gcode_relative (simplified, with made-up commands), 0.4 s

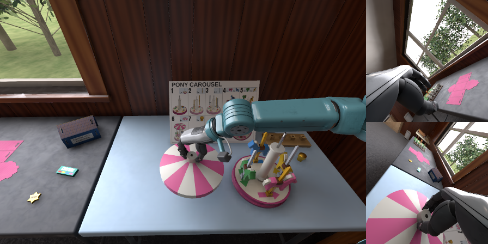R 441 -184 189, 1 0 -100, 75 66 0, 26, tips 15 26 124, 21 67 125, 4 67 125. L 389 484 256, 57 31 -76, -67 -36 -65, 38, tips 15 -20 125, 21 -74 126, 4 -74 126. Base. Head -22 41. Camera 137 -31 639, 70 -28 -66, -37 -93 0

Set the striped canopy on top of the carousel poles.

T1 G91 G1 X-29.8 Y-64.5 Z98.1 A0.2 B0.2 C-0.6 S10.9
